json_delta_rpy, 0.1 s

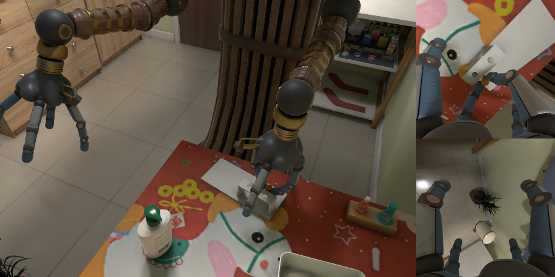R 707 -300 199, 50 -5 -87, 54 -76 35, 195, tips 0 -110 179, 110 0 179, 0 109 179, -110 0 179. L 454 254 64, 15 -2 -99, -14 -99 0, 13, tips 0 16 178, 118 0 176, 1 -17 178, -122 0 175. Base. Camera 1004 375 762, -63 -36 -69, -50 87 0

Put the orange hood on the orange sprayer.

{"left": {"position": {"x": -0.1, "y": 0.9, "z": 9.0}, "rotation": {"roll": 0.1, "pitch": -1.1, "yaw": 0.0}, "grip": 0.00, "ring": {"ring_x": 1.6, "ring_y": 0.0, "ring_z": 1.0}}}
